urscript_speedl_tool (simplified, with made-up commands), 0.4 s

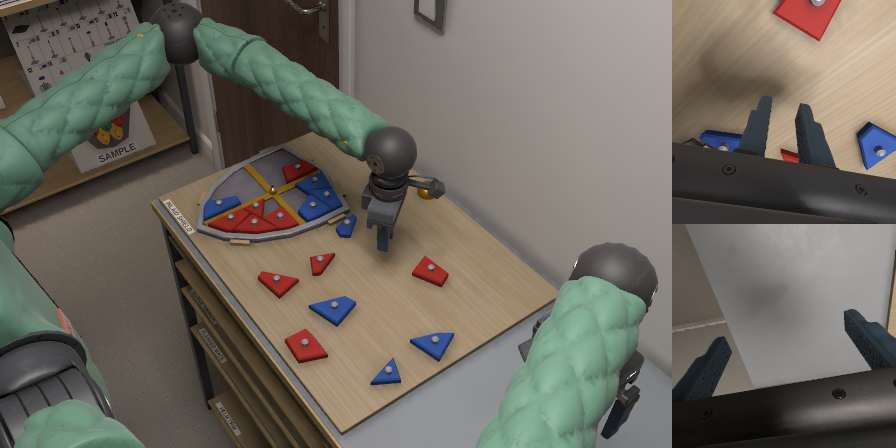R 286 812 522, 0 100 0, -59 0 81, 110. L 82 1010 989, -1 100 0, -31 0 -95, 25. Base. Camera 1084, -1 70 71, 100 1 0

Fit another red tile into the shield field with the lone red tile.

right: speedl(in_tool([0.000, -0.002, 0.001, 0.00, 0.00, 0.00]), a=5)
right: rq_move(0)
left: speedl(in_tool([0.198, 0.019, 0.027, -0.01, 0.00, -0.35]), a=5)
left: rq_move(198)
set_base([0.000, 0.000, 0.000])
